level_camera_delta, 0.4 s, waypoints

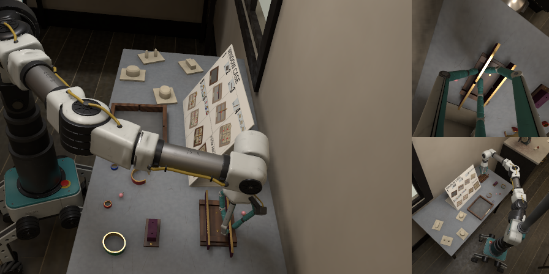R 166 854 567, 0 100 0, -100 0 -3, 20, tips 0 -13 200, 16 9 200, -16 9 200. Base. Camera 1707, 8 68 73, 99 -12 0

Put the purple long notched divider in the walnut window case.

R501498499500500500495t500508499i501500500m499500500 B500500500
